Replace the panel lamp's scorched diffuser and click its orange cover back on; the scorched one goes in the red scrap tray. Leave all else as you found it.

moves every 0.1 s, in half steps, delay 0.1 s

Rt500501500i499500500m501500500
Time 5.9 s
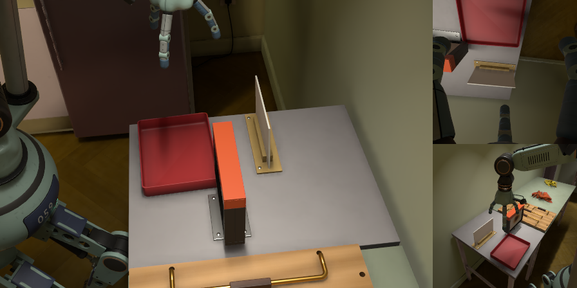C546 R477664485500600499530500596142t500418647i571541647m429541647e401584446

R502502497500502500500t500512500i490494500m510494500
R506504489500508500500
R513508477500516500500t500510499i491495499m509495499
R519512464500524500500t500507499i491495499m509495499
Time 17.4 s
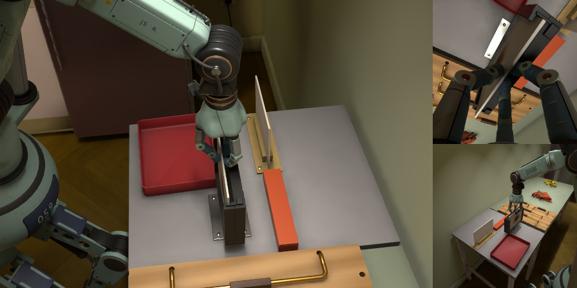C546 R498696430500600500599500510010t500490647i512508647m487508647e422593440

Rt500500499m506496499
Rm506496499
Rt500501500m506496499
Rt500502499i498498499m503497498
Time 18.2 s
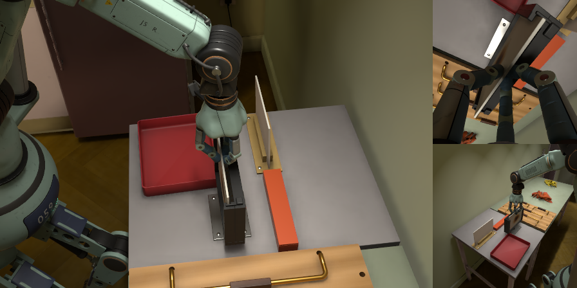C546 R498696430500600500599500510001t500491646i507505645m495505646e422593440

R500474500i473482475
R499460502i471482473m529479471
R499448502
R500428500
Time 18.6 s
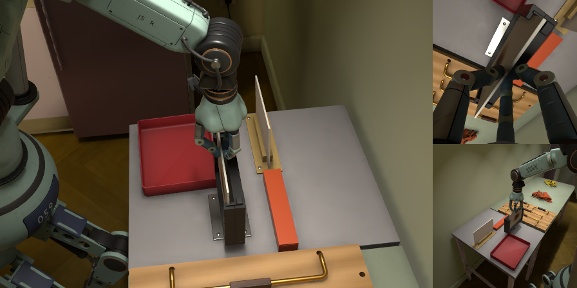C546 R498691430500600500599500510000t500491645i506505644m496505645e420592440

R500410500
R500400500
R499404502
R492416507500498500500
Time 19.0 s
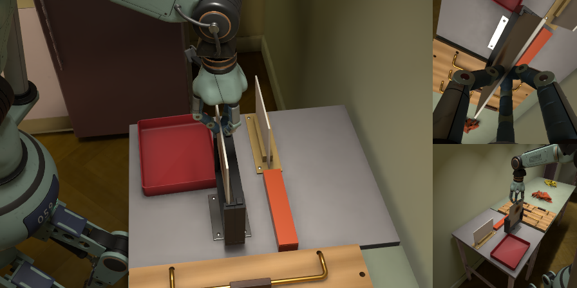C546 R498673430500600500599500510000t500491645i506505644m496505645e414590441

R484438515501498496500
R464472531502500491500m528479472
R447502547501500488500
R438526561502498484500
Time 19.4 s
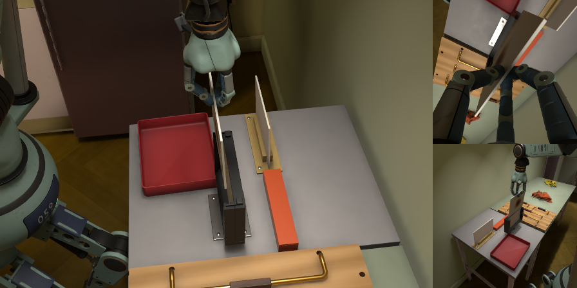C546 R494660434504600501599496511000t500491645i506505644m495505645e406586442

R438540571502498481500
R444550578503498480500
R452556577504498481500
R460562575503498482500
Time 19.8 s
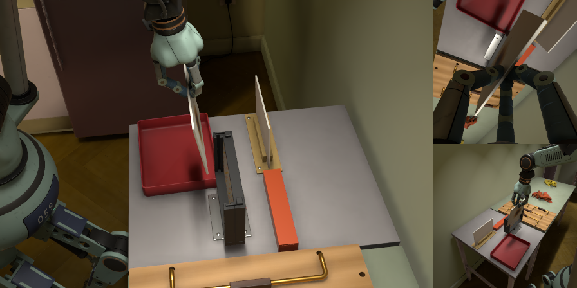C546 R482668449518598502598482512000t500491645i506505644m495505645e388582443

R466566575503500482500
R469568577503500482500
R472570574503498482500
R479572564502498484500
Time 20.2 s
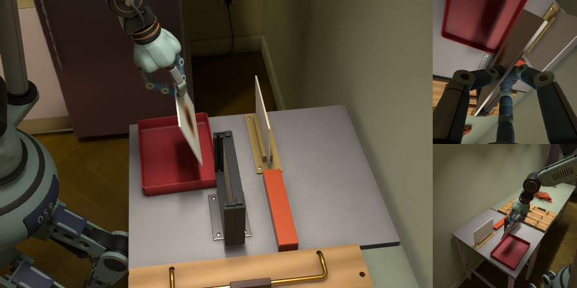C546 R475682466531595503594469512000t500491645i506505644m495505645e383582440

R486570552502498487500i472482474m527478472
R493556532503498492500
R499536514
R500516503
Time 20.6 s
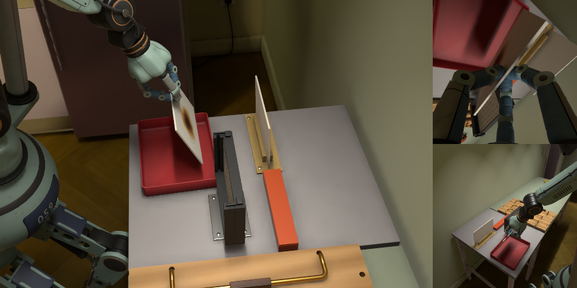C546 R472697477540592505591460513000t500491645i505505644m495505645e390582441

hold
hold
hold
Ri472482473m527478473
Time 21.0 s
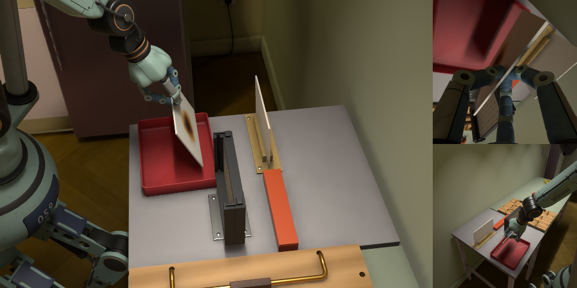C546 R472699477540592506591460513000t500491645i505505644m495505645e392583442

R503500500
R507504500498500499500
R514512501494500498500
R520524503493498500500
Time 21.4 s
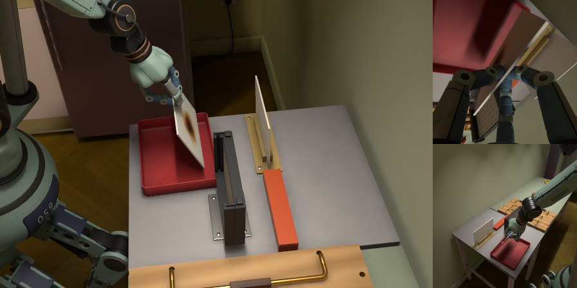C546 R473700477540591505590459513000t500491645i505505644m495505645e393583443

R525532504494498501500
R525534504t501527481i472481472m526478474
R520532503
R512522501
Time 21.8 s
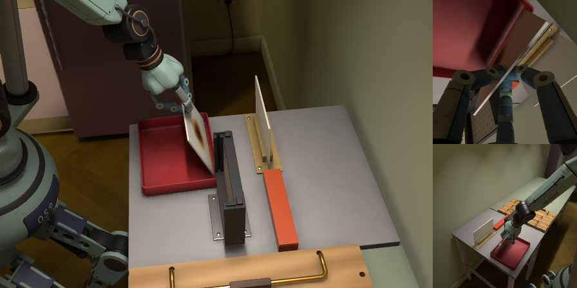C546 R478707478540592502591460516000t500491645i505505644m495505645e402585447

R507514500
hold
hold
hold
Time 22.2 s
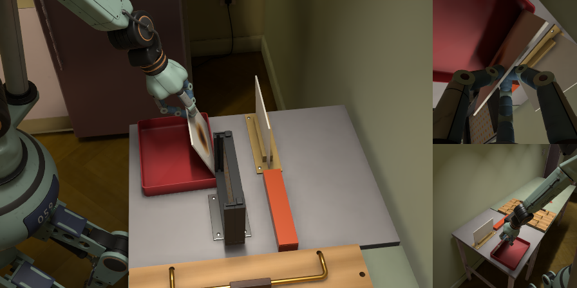C546 R480710478540592502590460515000t500491645i505505644m495505645e406586448

R496502499499500502500t500521487i477485480m520482482
R493506500498500506500t500507496i491494494m507493495
R488512499503502510500t500499500i501500500m499500500
R485518496508502509500t500497500i503502500m498502500
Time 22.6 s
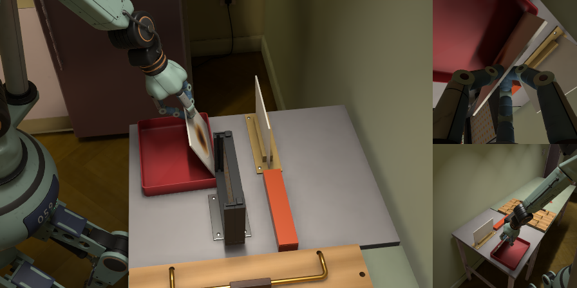C546 R478711478537593502592463515001t500490646i506505644m494505646e407586449

R486530495507500508500t500496500i504503500m496502500
R490542497501500508500t500484499i515508501m484509500
R490552500499500512500t500469499i525513502m473514500
R488560499498500516500t500469498i521511502m477512501
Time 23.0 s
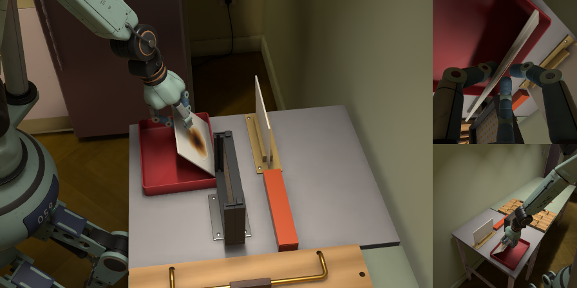C546 R475718478531595505594469514024t500477646i516510645m485510646e410588450

R485562496497500518500t500478497i513507501
R482554497498500516500t500489498m495502500
R477538497498500513500t500496499i503501500
R474518495498500509500t500501501
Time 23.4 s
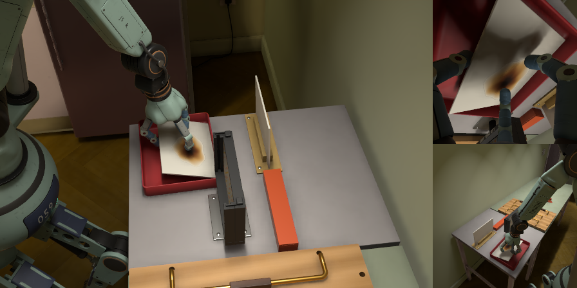C546 R472730477519598503597481514070t500448644i532519646m467519647e422593453

R475506496499500504500t500505501
R480500497499500504500t500510502
R488500499t500510502
Rt500508501
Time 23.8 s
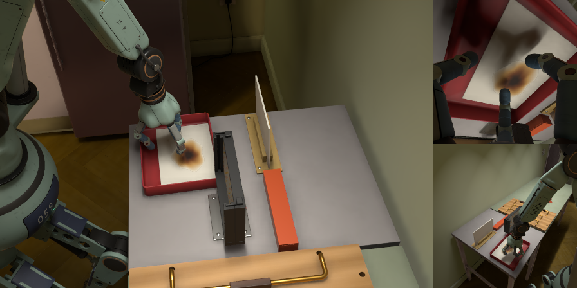C546 R467732476515599502598484514066t500455645i534520646m467519646e422593454

Rt500504501
hold
R500498500t500505500i495497500m505497500
R500488500500500497500t500503500i499499500m501499500
R504474501501500496500t500509498i489494497m511494497
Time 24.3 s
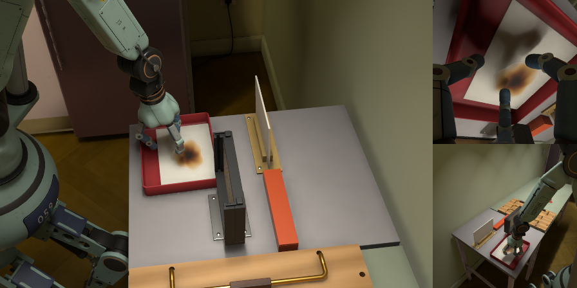C546 R466732476515599502598485514060t500462647i533519646m467519646e422593454

R521458506501500496500t500504500i496498500m504498500
R543446513t500504501i497498501m503498501
R564440518500502503500t500503501i498499502m502499502
R579440522500502507500t500504499i495497499m505497499
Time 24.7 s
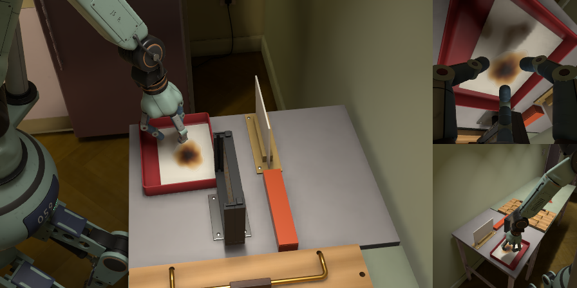C546 R471723477518598502597482514046t500468646i527516646m473515646e417590452

R584444521500502507500t500516494i480488491m520488491
R587446524500502507500t500506498i493496497m507496497
R590450523500502507500t500497502i505503502m495503502
R590456523498502506500
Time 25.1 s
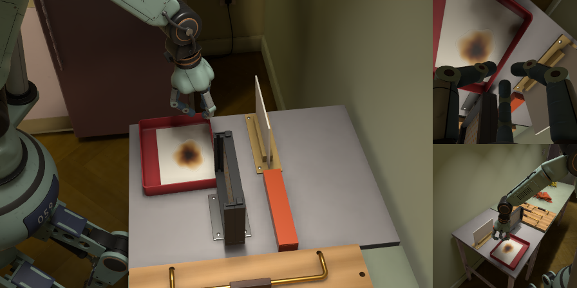C546 R489710482512599502598487512018t500480643i514508642m486508642e421592453

R595458524498502506500t500495502
R593462526500502507500
R590468523501502506500
R580474520499502504500
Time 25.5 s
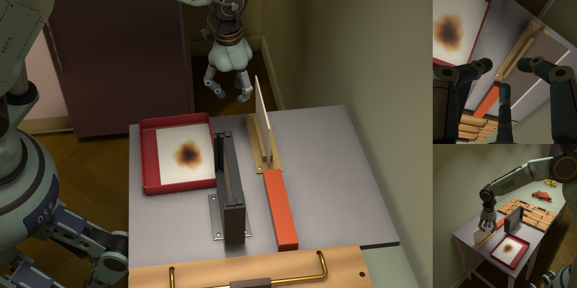C546 R508701487506600501599494511039t500472647i524514646m476514646e432600458

R559482515
R537490511500500500500
R516494505
R504498501
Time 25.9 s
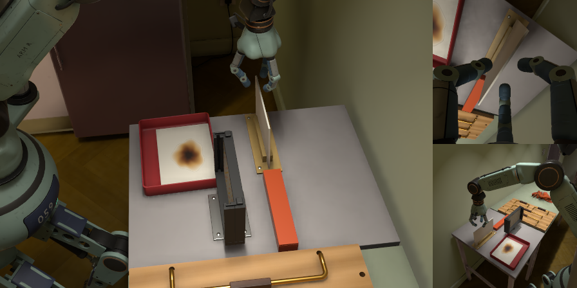C546 R521697490503600500599497510039t500472647i524514646m476514646e441609462

hold
hold
R502510501t500505500i496498500m504498500
R502522501
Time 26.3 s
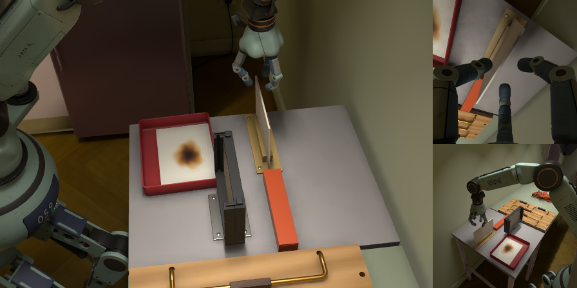C546 R522697490504600500599496510039t500472647i524514646m476514646e442609462

R502532501t500505500
R502532501t500505500i496498500m504498500
R500530500t500505500i497498500m504498500
R500526500t500505500i496498500m504498500
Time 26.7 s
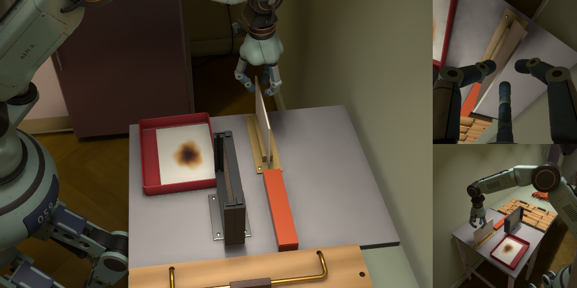C546 R522703491504600500599496510029t500479647i520512646m480512646e443611463

R497518500t500505500i496498500m504498500
R496512499t500505500i496498500m504498500
R496504499t500505500i496498500m504498500
Rt500505500i496497500m504497500
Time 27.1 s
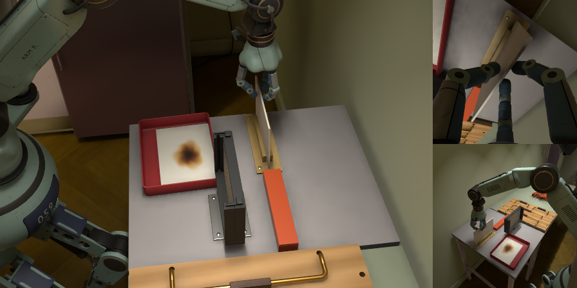C546 R522707491504600500599496510018t500485647i516509646m485509646e444612463

Rt500505500i496497500m504497500
Rt500505500i496497500m504497500
Rt500500499i500499500m505497500
Rm505497499
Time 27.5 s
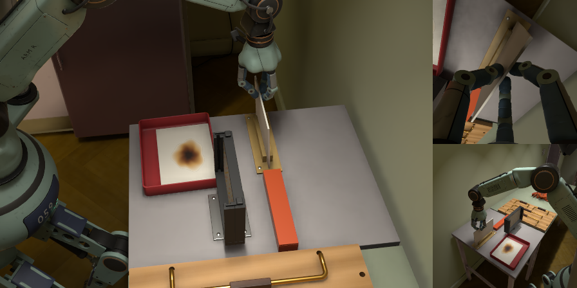C546 R522707491504600500599496510009t500490648i512507647m488507647e444611463

Rt500500499i500500499m506496499
Rm506496499
Rt500506498i493496497m507495496
Rt500517491i480489488m520488485
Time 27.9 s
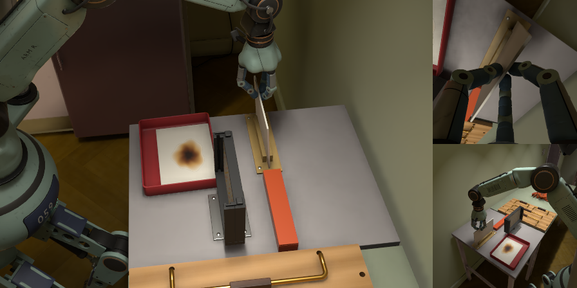C546 R522707491504600500599496510007t500488647i512507646m492505648e444611463

Rt500526483i471483476m530482472
R500490500t500528480i471483474m531480469
R500478500i471482474
R497460500
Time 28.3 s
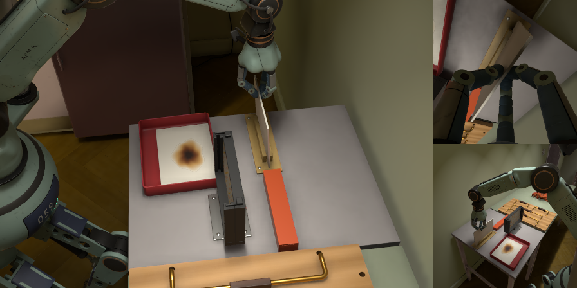C546 R522707491504600500599496510000t500491646i506505644m496505646e444611463

R497444498i472482474
R495428484
R491420466
R487418448497500500500m531480469
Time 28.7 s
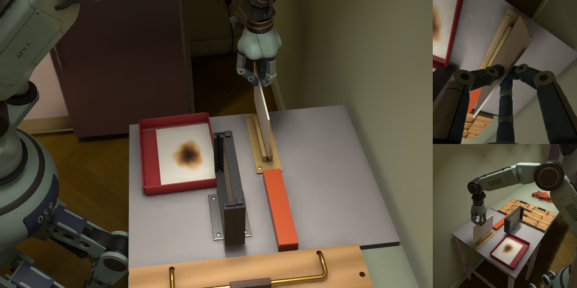C546 R521695489504600501599496510000t500491646i506505644m496505646e440607461

R484422435496500502500
R484422428
R484424428498500503500
R484424428
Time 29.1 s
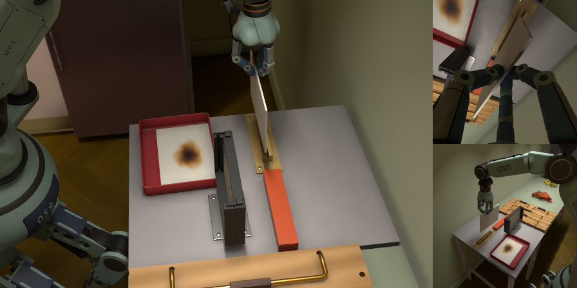C546 R518678476504600499599497510000t500491646i506505644m496505646e433600455

R484424428496500502500
R481426426t500526482
R477432425496500502500
R465448421
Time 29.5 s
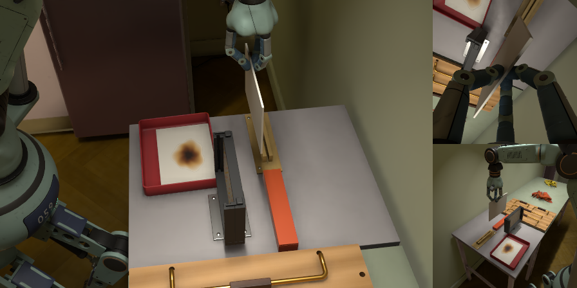C546 R514662460502600498599498510000t500491646i506505644m496505646e426596449

R452468418496498502500
R445486423
R447498435
R459502451
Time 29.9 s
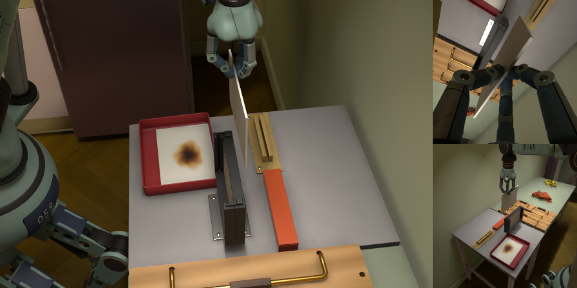C546 R504654443501600496599499511000t500491646i506505644m496505646e416590444

R476500472496502502500
R490498487
R498500496499500502500
R500500500
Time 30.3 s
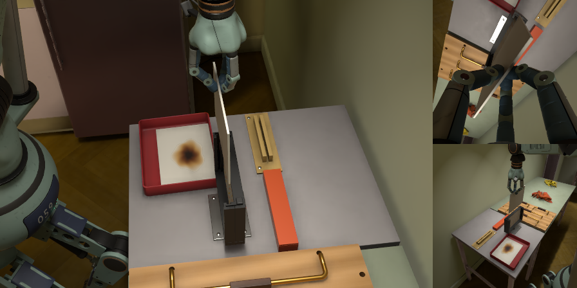C546 R498655436501600495599500510000t500491646i506505644m496505646e411588443

hold
R500500500
R500508500497500500500
R500520500496502499500
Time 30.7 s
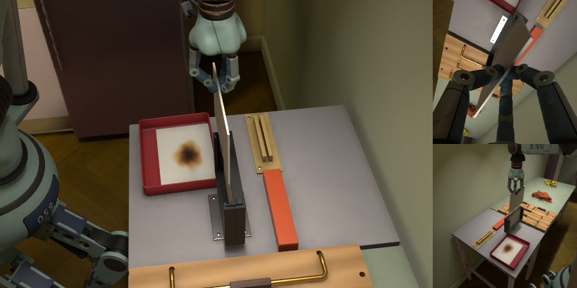C546 R498655436500600495599500511000t500491646i506505644m496505646e411588443

R500536500491502498500
R501544498488502499500
R503540500491502498500
R501526498496502499500
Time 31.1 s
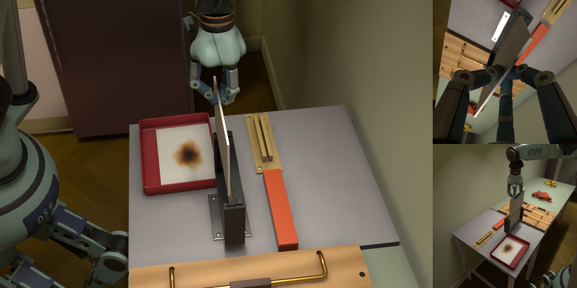C546 R498663435501599489600500509000t500491646i506505644m496505646e412588443

R498512499
hold
hold
R500500500498500499500
R502502501
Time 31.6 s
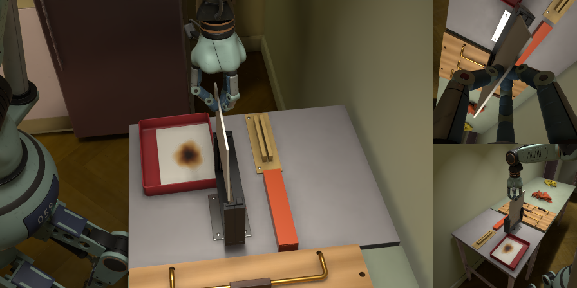C546 R498666435501599488600500508000t500491646i506505644m496505646e412588443

R502504501497502500500
R502508501
R500508500
R500506503
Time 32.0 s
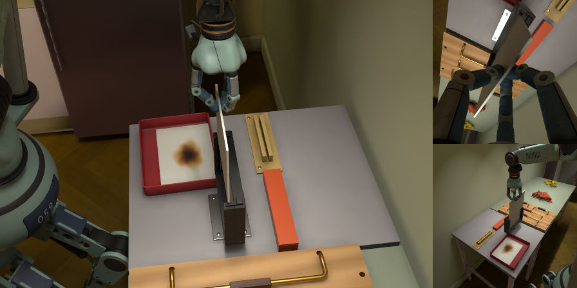C546 R498667435501599486600500508000t500491646i506505644m496505646e413589443

R499506504
R499508504
R500508500
R501508496503500500500
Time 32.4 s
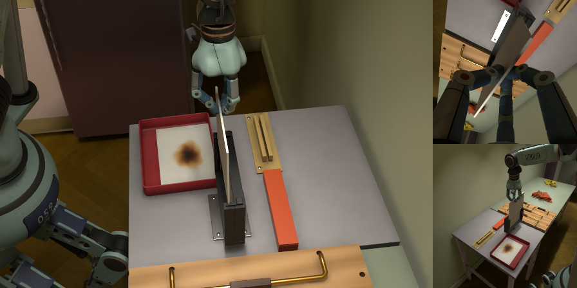C546 R498669436501599486600500508000t500491646i506505644m496505646e413589444

R500508493504500501500
R499506494
R500504497
R500500500501500498500
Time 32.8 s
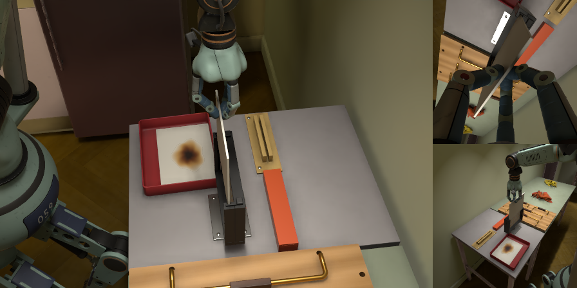C546 R498670435500599488600500508000t500491646i506505644m496505646e413589443

hold
hold
R501510498
R501524496502500501500
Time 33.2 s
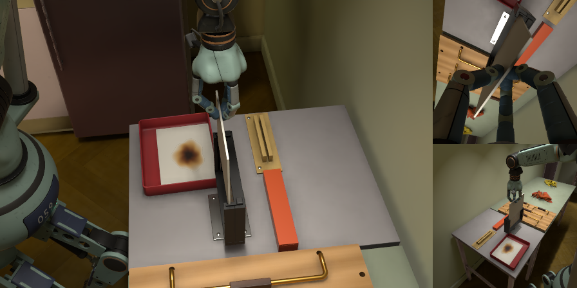C546 R498671435501599489600500508000t500491646i506505644m496505646e413589443

R501542496
R501554498503500500500
R500562500
R500562500
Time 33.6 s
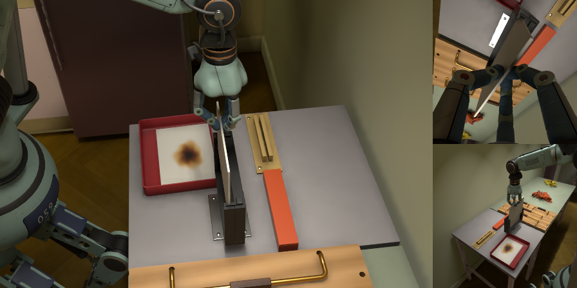C546 R499679434501600491600500508000t500491646i506505644m496505646e416590443

R500562500
R500556500
R500542500
R499522502
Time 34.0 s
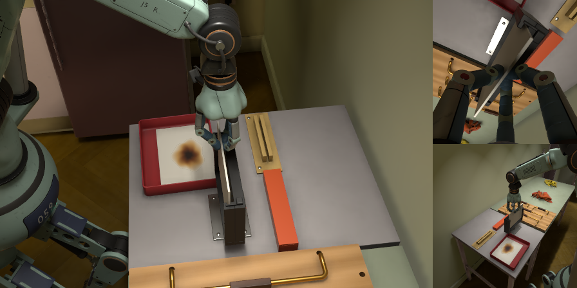C546 R499693434501600491600500508000t500491646i506505644m496505646e420592442

R497510500
hold
hold
hold
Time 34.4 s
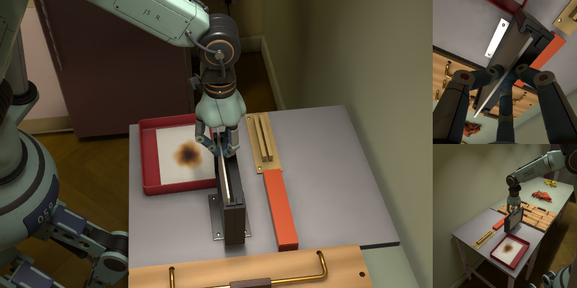C546 R498696434501600491600500508000t500491646i506505644m496505646e421593442

R502500501t500514492i484490489m517489487
R504498501t500499500i499500500m501500500
R503488500t500498500i502501500m498501500
R502474501t500497500i503502500m497502500
R507458500t500491499i509505500m489506499
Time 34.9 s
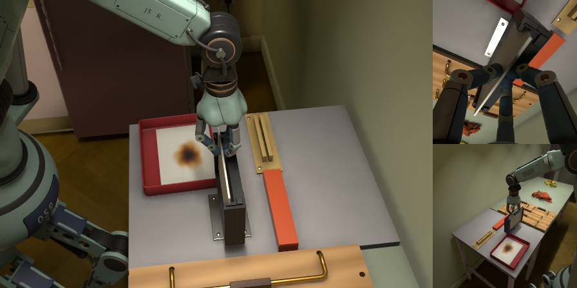C546 R499695434501600491600500508005t500488646i508506645m494506647e421593442

R519450502502500501500t500478499i520511502m479511500
R543466503504498501500t500469500i530516502m470515500
R568486506504498501500t500474501i526514502m474513501
R590500508507498500500
